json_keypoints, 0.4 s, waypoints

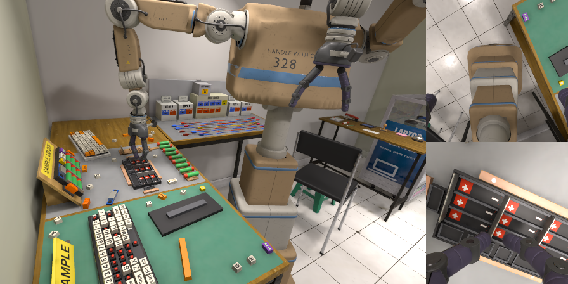R 6 -547 58, -1 -1 -100, 69 73 -1, 12, tips 0 -14 146, 0 14 147. L 283 -26 380, 0 0 -100, 0 -100 0, 126, tips 0 75 146, 0 -74 147. Base. Camera 827 -379 482, -91 14 -38, 10 99 11
{"right": {"points": [7.2, -545.6, 177.6, -4.9, -558.2, 57.8, 16.8, -535.3, 57.4], "thumb": [0.0, -14.2, 146.3], "index": [0.0, 14.0, 146.8]}, "left": {"points": [283.0, -26.5, 500.3, 282.8, -99.4, 380.2, 282.8, 46.7, 380.4], "thumb": [0.0, 74.6, 146.0], "index": [0.0, -74.0, 146.6]}, "base": [0.0, 0.0, 0.000]}

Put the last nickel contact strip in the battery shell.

{"right": {"points": [-73.0, -601.7, 177.9, -74.8, -618.4, 58.1, -72.7, -586.8, 57.8], "thumb": [0.0, -15.0, 146.3], "index": [0.0, 14.4, 146.8]}, "left": {"points": [283.2, -26.5, 500.1, 282.9, -99.4, 380.0, 282.9, 46.7, 380.2]}, "base": [0.0, -0.1, 0.001]}
